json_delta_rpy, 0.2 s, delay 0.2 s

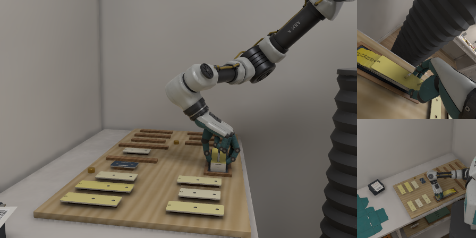R 245 -399 52, -3 0 -100, -55 83 2, 36, tips 14 21 124, 24 72 125, 6 72 125, -10 43 56, -22 42 51. Base. Camera 983 113 341, -73 -66 -20, -68 74 2

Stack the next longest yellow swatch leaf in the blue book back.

{"arm": {"grip": 0.43, "thumb": {"thumb_x": -0.7, "thumb_y": -9.1, "thumb_z": 1.1}, "index": {"index_x": 0.4, "index_y": 6.9, "index_z": 0.6}, "middle": {"middle_x": 0.1, "middle_y": 6.2, "middle_z": 0.7}}}
